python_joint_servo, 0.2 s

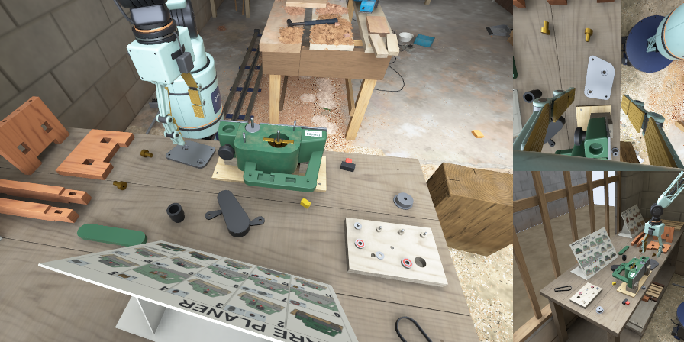R joints 69 18 127 2 34 -60, 236 -511 134, 3 0 -100, 18 98 0, 113. Torso joints 18. Camera 535 -1018 582, -13 62 -77, 99 16 -4
arm.servo_j([1.202, 0.307, 2.222, 0.039, 0.601, -1.049])
arm.gripper.move(0.113)
torso.move(0.018)

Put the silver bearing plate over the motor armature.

arm.servo_j([1.213, 0.367, 2.267, -0.002, 0.507, -1.004])
